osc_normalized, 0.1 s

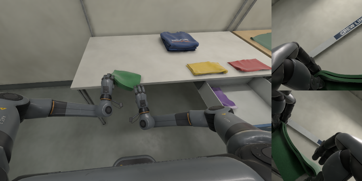R 548 -47 817, 95 12 -30, 30 3 95, 37, tips 17 20 123, 26 73 125, 6 74 125, -15 74 121. L 613 107 889, 95 -9 -31, -31 3 -95, 1, tips 16 -36 124, 24 -53 126, 6 -53 127, -13 -48 121. Base. Head -5 52. Camera 125 -6 1364, 61 -5 -79, -9 -100 0

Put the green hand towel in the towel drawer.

[0.034, 0.005, -0.004, 0.000, 0.000, 0.000, 0.23, 0.000, 0.000, 0.000, 0.000, 0.000, 0.000, 0.000, 0.000, 0.000, 0.000, 0.000, 0.000, 0.000, 0.000, 0.000, 0.000, 0.000, 0.000, 1.00, 0.000, 0.000, 0.000, 0.000, 0.000, 0.000, 0.000, 0.000, 0.000, 0.000, 0.000, 0.000, 0.000, 0.000, 0.000, 0.000, 0.000]
